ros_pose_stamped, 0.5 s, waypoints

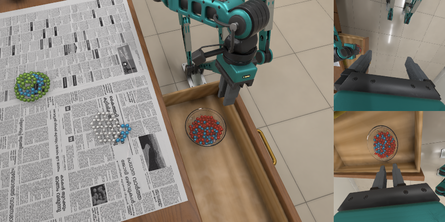R 539 -320 750, 28 -6 -96, -96 -1 -28, 21. L 402 -80 1053, 0 0 -100, 0 100 0, 94. Camera 753 -544 1253, -40 11 -91, 28 96 0
right_pose: {position: {x: 0.5392, y: -0.3199, z: 0.7501}, orientation: {x: -0.699, y: 0.700, z: -0.123, w: 0.076}}
right_gripper: {position: 0.0205}
left_pose: {position: {x: 0.4018, y: -0.0797, z: 1.0533}, orientation: {x: 0.000, y: 1.000, z: 0.000, w: 0.000}}
left_gripper: {position: 0.0940}

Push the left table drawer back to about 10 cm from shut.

right_pose: {position: {x: 0.5848, y: -0.2351, z: 0.7489}, orientation: {x: -0.702, y: 0.691, z: -0.170, w: 0.030}}
left_pose: {position: {x: 0.4019, y: -0.0794, z: 1.0533}, orientation: {x: 0.000, y: 1.000, z: 0.000, w: 0.000}}
